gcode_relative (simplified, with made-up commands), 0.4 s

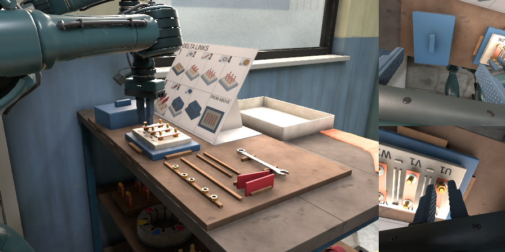R 448 119 81, 0 -1 -100, -48 88 -1, 19. L 498 321 266, 0 0 -100, 0 -100 0, 110. Base. Camera 79 -711 355, 50 81 -31, 85 -53 0

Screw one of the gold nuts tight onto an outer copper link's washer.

T1 G91 G1 X-0.4 Y-0.2 Z-0.2 A0.2 B-0.1 C1.4 S8.0
